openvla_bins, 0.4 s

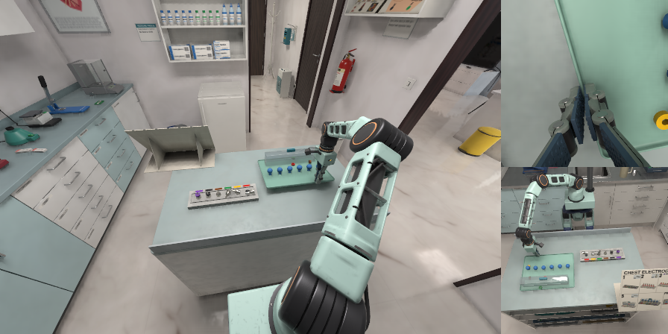R 357 67 883, 2 82 57, -15 -57 81, 3. Base. Camera 1571, 0 -73 -68

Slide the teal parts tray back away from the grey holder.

140 153 116 138 126 130 0 128 128 128
